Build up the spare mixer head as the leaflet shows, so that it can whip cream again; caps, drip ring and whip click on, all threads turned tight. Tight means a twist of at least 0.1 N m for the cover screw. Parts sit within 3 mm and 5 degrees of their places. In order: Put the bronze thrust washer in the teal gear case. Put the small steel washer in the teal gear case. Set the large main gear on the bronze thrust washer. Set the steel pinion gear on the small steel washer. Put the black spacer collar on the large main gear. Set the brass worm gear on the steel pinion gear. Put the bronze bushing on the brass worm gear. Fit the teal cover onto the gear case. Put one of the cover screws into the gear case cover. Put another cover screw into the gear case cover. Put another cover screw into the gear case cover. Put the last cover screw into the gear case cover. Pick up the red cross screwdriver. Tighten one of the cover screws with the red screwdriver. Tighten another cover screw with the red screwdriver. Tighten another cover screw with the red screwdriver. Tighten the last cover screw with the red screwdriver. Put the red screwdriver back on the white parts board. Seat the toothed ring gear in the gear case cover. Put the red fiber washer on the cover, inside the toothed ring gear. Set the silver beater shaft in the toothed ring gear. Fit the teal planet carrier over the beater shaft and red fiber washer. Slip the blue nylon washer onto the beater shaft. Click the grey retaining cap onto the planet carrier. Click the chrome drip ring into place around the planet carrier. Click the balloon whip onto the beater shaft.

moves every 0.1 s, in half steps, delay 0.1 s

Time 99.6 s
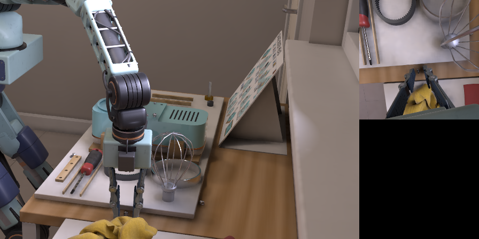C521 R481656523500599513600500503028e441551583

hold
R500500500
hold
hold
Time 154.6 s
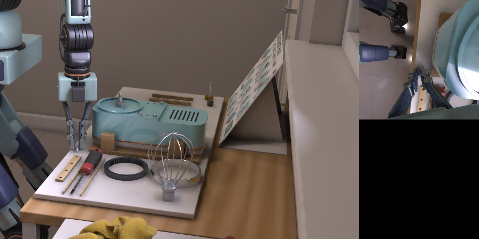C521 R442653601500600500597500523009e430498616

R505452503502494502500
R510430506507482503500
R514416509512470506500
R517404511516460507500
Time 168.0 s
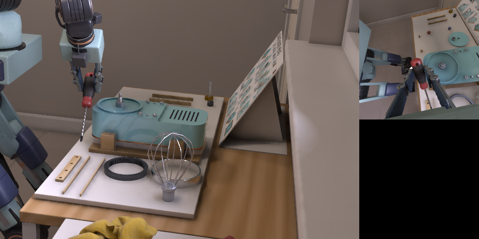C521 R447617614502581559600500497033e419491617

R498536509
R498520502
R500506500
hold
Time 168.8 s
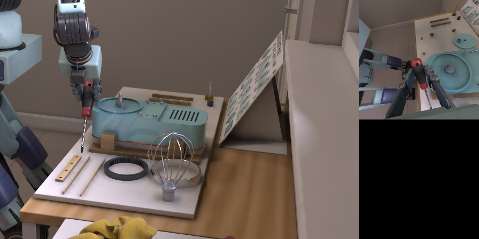C521 R445625617502576564600499498033e424497611

R494518491
hold
R496514491
R495506485494502508500
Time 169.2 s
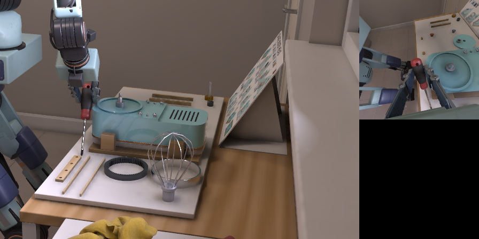C521 R445626616503575566600497499033e425498609

R495498479489502507500
R498488472487502505500
R500478471488500503500
R498472466482500500500
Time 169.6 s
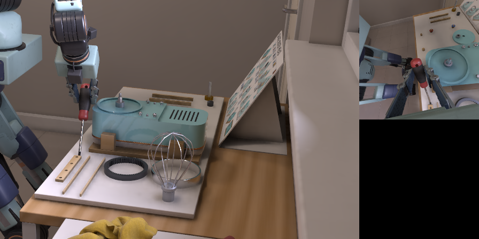C521 R444624612501579561600500498033e423496611

R499468457475500499500
R498470453470500503500
R499474451466500504500
R498478453464500502500
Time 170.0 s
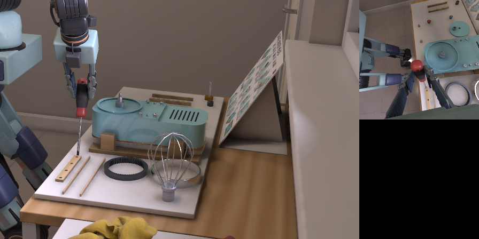C521 R444617603501589545600500498032e417490619

R498484455466500502500
R499488457468500503500
R499492459466500502500
R498494466467498501500
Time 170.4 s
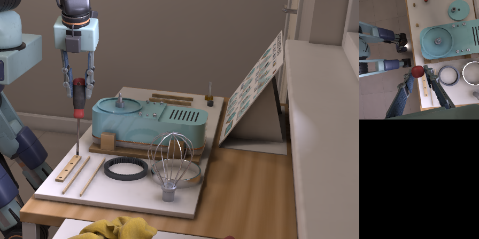C521 R444614593500598521600500497032e410484627

R500496471472498502507
R501498477478500501500
R499498486484500500500
R498498492
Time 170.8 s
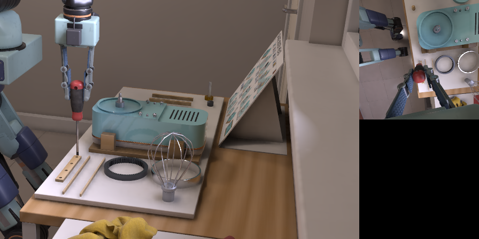C521 R444613587500600502600500498032e406482633

R502500498496500501500
hold
R500500500498500500490
hold
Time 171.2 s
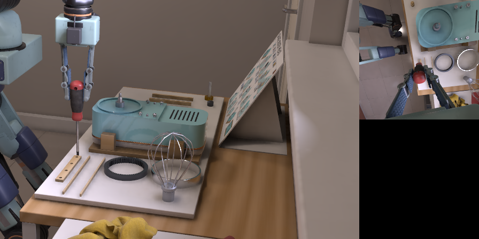C521 R444613587500600500600500498031e405481634

hold
hold
hold
hold
R502480500500496500500
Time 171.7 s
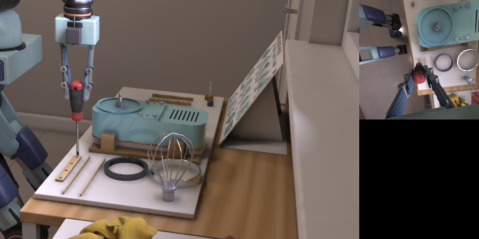C521 R444613587500600500600500498031e405481634

R504462501500488500500
R512464506500466500500
R520474508500440502500
R525480509502428502500
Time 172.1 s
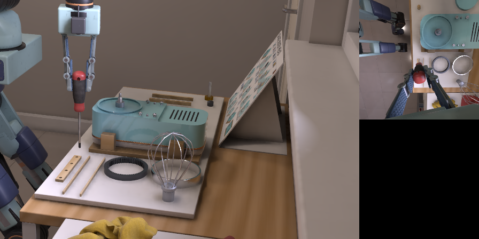C521 R446607588500600499599500517031e400480635

R525480511502424500500
R525480513502422500500
R527478512500422500500
R527478510500422500500
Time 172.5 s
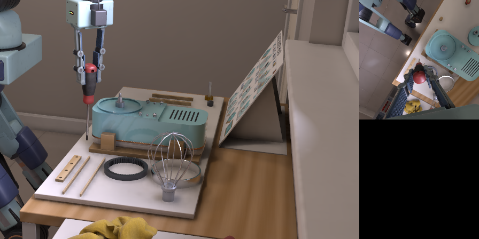C521 R451602590500600500573501568031e400480636

R525478511502422500500
R527480510502422500500
R527480510502422498500
R525480511502422498500
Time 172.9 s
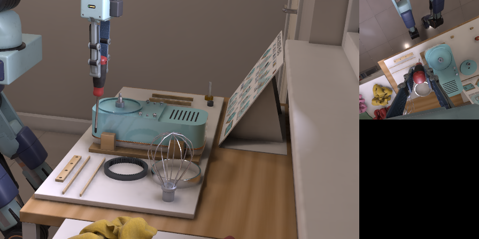C521 R457598592500600500522500598031e399480636

R525478511502422500500
R527478510500422500500
R527480510500422500500
R525480511500422500500
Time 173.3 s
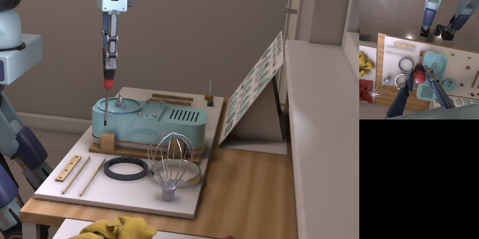C521 R463593595500600500463500593031e400480636

R525480511502422498500
R525480511502424498500
R527480510500424500500
R527482512500422500500
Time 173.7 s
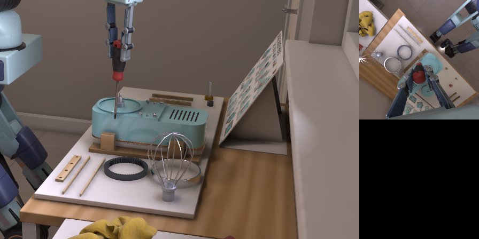C521 R468588597500600500418500557031e400480636

R529484512502422500500
R527486510502424498500
R525490509500422498500
R523492509500422498500
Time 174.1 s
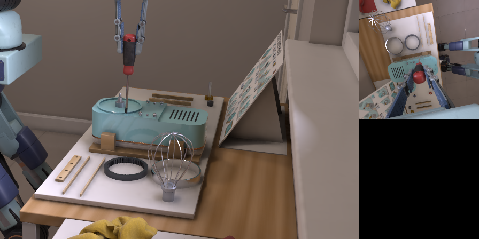C521 R474585600500600500400500501031e403481635

R523494511500422500500
R523494509500424500500
R523494509502430498500e515504501
R518496508502446498500
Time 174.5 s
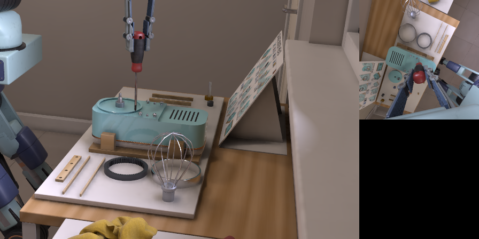C521 R479584602500600500416500445031e405482633

R512498506500464500500
R506498501500480500500
hold
hold
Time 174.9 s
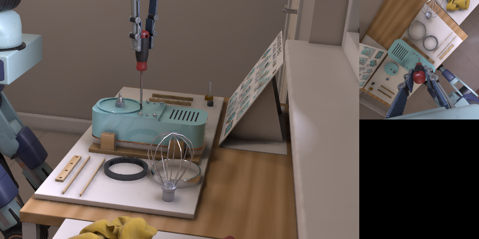C521 R482583603500600500432500427031e407482634

hold
R500506498
R499514496
R500518498
R500516500500504500500
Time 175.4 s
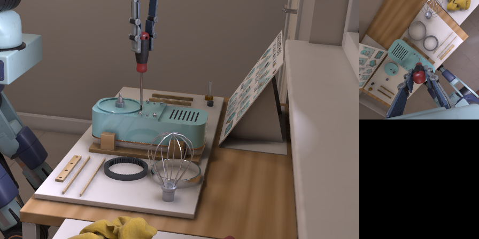C521 R481585602500600500432500427031e407482633

R500516500498526500500
R502514502500550500500
R504512499500562502500
R504510499500564502500
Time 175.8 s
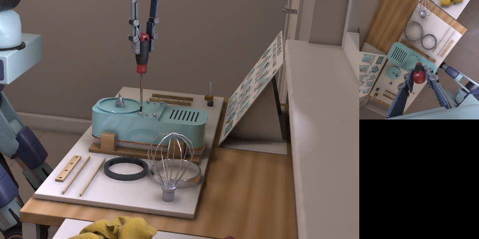C521 R482585602501600500419501441031e408482634

R504508499498564502500
R504508499498564500500
R504508499500562500500
R503508497500562500500
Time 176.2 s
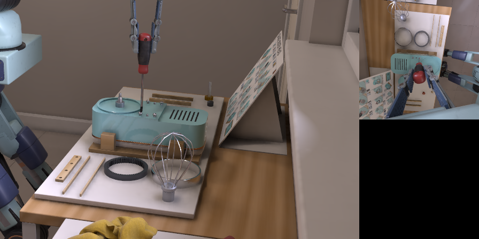C521 R483585602500600500401500486031e409483634

R503508497498564502500
R503508497498564502500
R502508498500564500500
R500508498500564500500
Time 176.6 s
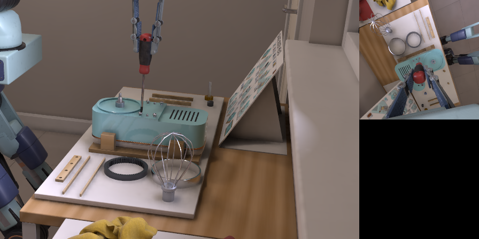C521 R484585602500600500405500532031e411483635

R502508498498564500500
R502508498498564502500
R501508496500564502500
R499508496500562500500
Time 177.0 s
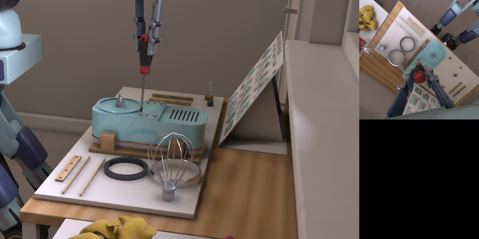C521 R484585601500600500431500572031e411483636

R499506496500562500500
R500508498498564500500
R499508496500564500500
R499508496500564500500
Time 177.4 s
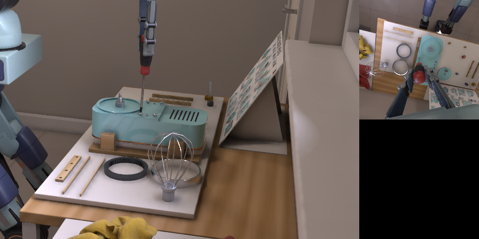C521 R484585600500600500472500596031e412483637

R499508496500564500500
R498508498498564500500
R498508498498564500500
R498508498500564500500
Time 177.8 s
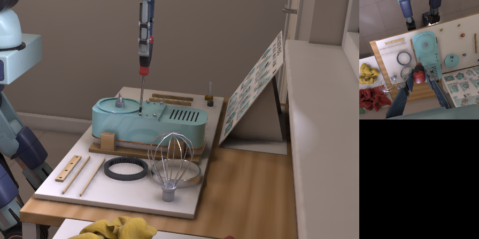C521 R483585599500600500518500598031e413484638

R498508498500562500500
R498508498500564500500
R498508498500566500500
R498508500500564500500
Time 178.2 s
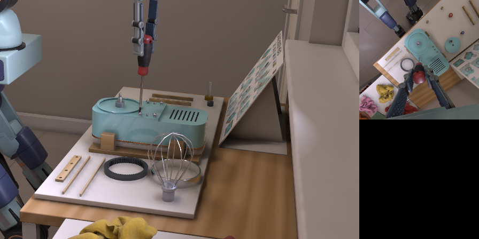C521 R483585599500600500562500579031e413484639

R498508500498562500500
R498508500498564500500
R498508500500564500500
R498508500500564498500
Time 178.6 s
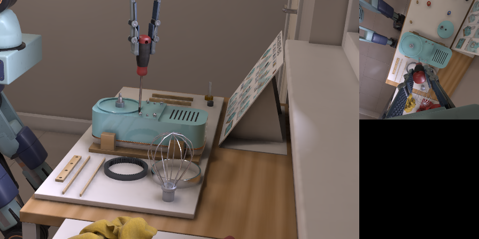C521 R482585599500600500591500542031e413484641

R498508502498564498500
R498508502498564500500
R498508500500564500500
R498506500500564498500
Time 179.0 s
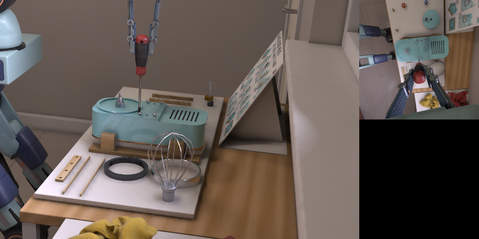C521 R481585599499600500600501495031e414484642

R498508502498564498500
R501508504498564498500
R500506502498564498500
R500506502498564498500
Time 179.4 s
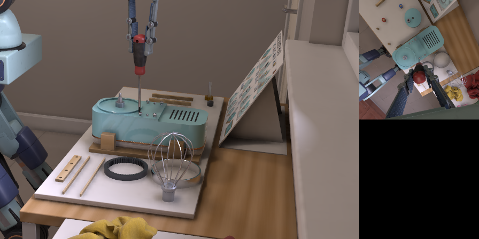C521 R480585600500600501587501450031e414484644

R500508502498562498500
R499504504500564500500
R501502504500564500500
R501504504500562500500
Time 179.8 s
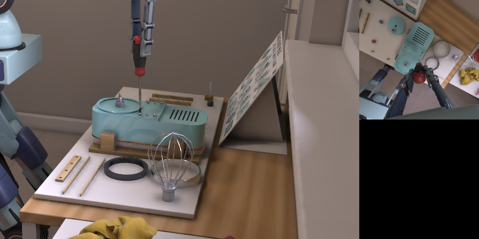C521 R480586600500600500554500416031e414484646

R503506503500562500500
R503506503500562500500
R503508503498562500500
R503506503498558498500
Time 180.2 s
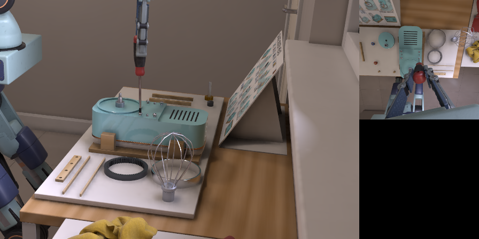C521 R480586601500600500509501400031e416485649

R502506502500536498500
R502506500500512498500
hold
hold
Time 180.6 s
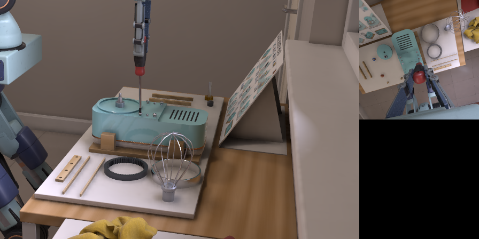C521 R480586602500600500481500402031e416485650

R502496500
R504486499500492500500
R504486499500456500500
R502494500500418500500
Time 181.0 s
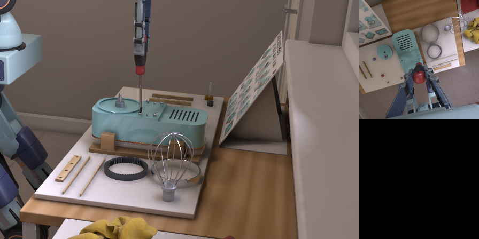C521 R481585602500600500483500401031e416485650

R500498502502400500500
R500500502502396500500
R502500502502396500500
R502500500500396500500
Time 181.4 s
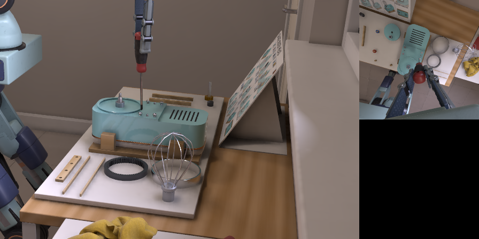C521 R481584602500600500550500414031e414484647

R502500500500396500500
R500500502502398500500
R502500502502396500500
R502500500500396500500
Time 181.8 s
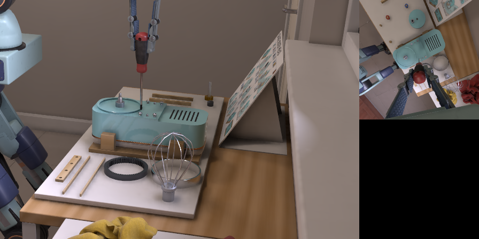C521 R482584602500600500597500474031e412483644

R502500500500396500500
R502500502502396500500
R502500502502396500500
R500500502500396500500
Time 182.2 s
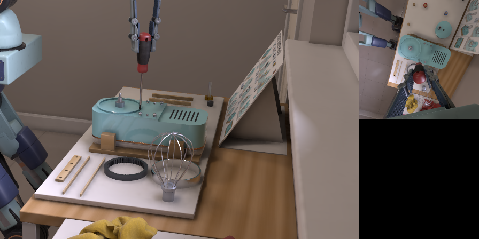C521 R482584602500600500586500551031e411483641

R500500500500396500500
R502500500502398500500
R502500502502398500500
R502500502500396500500
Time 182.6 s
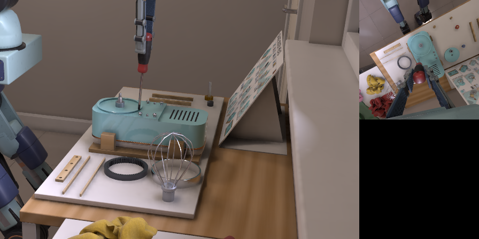C521 R482584602500600500525500597031e410483639

R502498502500396500500e500500498
R502500500500396500500
R502500502502396500500
R502500500502396500500
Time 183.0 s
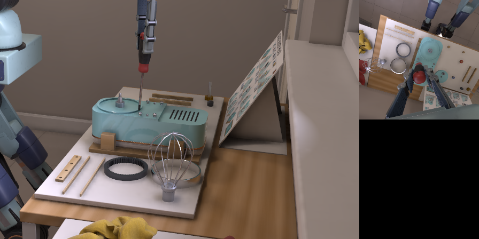C521 R483584602500600500448500585031e410483637

R502500500502396498500
R502500502500404498500
R500498502500440498500
R500498500500480500500
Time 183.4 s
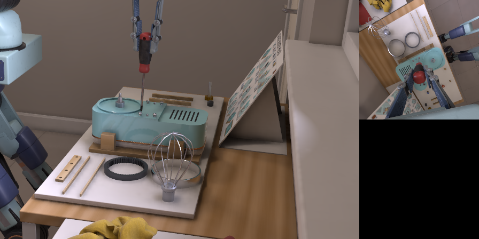C521 R483584602500600500403500525031e410483635

hold
hold
R500502500500500500500
R496504499
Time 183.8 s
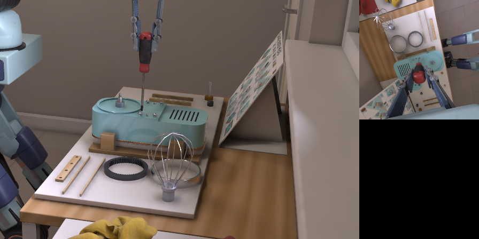C521 R483584602500600500401500516031e409483635

R493510497
R496514499
R498516500500504500500
R502514500500524500500
